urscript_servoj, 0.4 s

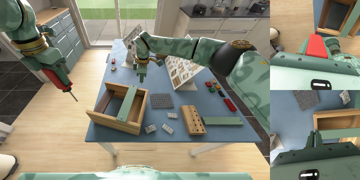R joints 95 8 -100 65 -116 98 -57, 547 -39 224, 0 -1 -100, -99 12 0, 6. L joints 118 61 -100 117 143 -116 78, 403 280 365, 1 1 -100, -28 -96 -1, 42. Torso joints 379. Base. Head 0 50. Camera 129 0 631, 64 0 -77, 0 -100 0
servoj([1.6621, 0.1454, -1.7430, 1.1356, -2.0176, 1.7091, -0.9867]) # right
rq_move(240) # right
servoj([2.0670, 1.0605, -1.7438, 2.0429, 2.4931, -2.0197, 1.3613]) # left
rq_move(158) # left
set_torso([0.379])
set_base([0.000, 0.000, 0.0000])
set_head([-0.0014, 0.8737])

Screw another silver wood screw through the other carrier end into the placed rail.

servoj([1.6219, -0.0264, -1.7461, 0.9134, -2.0161, 1.6946, -0.9593]) # right
rq_move(254) # right
servoj([2.0694, 1.0591, -1.7433, 2.0426, 2.4964, -2.0210, 1.3632]) # left
rq_move(181) # left
